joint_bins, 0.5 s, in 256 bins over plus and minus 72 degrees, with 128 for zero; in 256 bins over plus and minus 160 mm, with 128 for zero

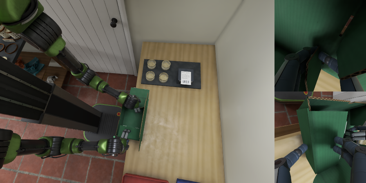R joints -8 -12 107 -8 -90 -79, 408 -114 888, 12 55 -83, -3 84 55, 60, tips 0 -39 145, 12 40 147, -12 37 146. L joints -21 -3 88 -23 -92 -51, 452 104 819, 23 -25 -94, -21 93 -30, 0, tips 0 3 142, 12 -11 147, -12 -9 147. Torso joints 752. Base. Camera 565 -126 1881, -13 33 -93, 99 15 -9

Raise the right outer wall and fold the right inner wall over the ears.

112 129 124 110 126 145 121 128 128 128 128 127 128 128 128 128 128 128 128 128 128 128 0 128 128 128 128 128 128 128 128 128 128 128 128 128
